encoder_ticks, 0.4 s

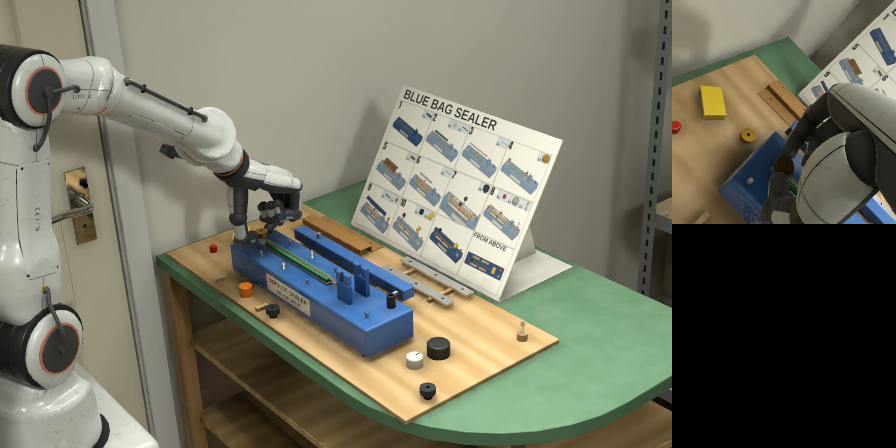R joints -21 4 121 -17 20 11, 584 212 77, 2 0 -100, 96 27 2, 11, tips 26 43 154, 25 88 157, 9 64 98, -14 58 89, -31 58 80. Torso joints 457. Base. Camera -321 -1293 960, 52 73 -44, 80 -60 -5
1806,2095,3420,1851,2280,2174,11,26,43,154,25,88,157,9,64,98,-14,58,89,-31,58,80,457,0,0,2048

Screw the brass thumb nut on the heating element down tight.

1805,2095,3420,1848,2280,2177,8,9,46,154,40,85,157,9,64,97,-14,58,88,-30,58,79,457,0,0,2048
